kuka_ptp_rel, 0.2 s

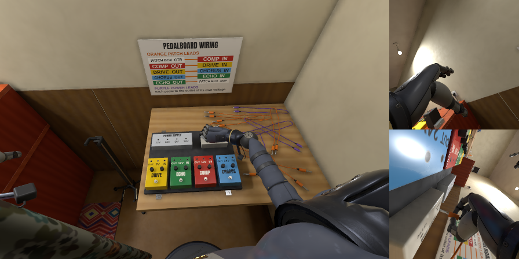R joints 3 19 7 79 93 -49 -159, 584 -289 103, 93 0 -36, 1 100 4, 2, tips 19 34 106, 18 57 109, 7 45 62, -10 43 55, -23 42 51. L joints -5 41 1 139 -11 -40 49, 521 285 436, 87 0 -50, -50 0 -87, 96, tips 15 12 123, 21 -106 124, 4 -106 125, -13 -107 122, -28 -104 102. Torso joints 862. Base. Head -23 51. Camera 120 -30 748, 58 -25 -77, -40 -92 0

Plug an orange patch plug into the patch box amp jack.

R: PTP_REL {A1 0.13, A2 -0.24, A3 0.21, A4 -0.96, A5 0.45, A6 -0.24, A7 -1.14}
R: GRIP(0.0)
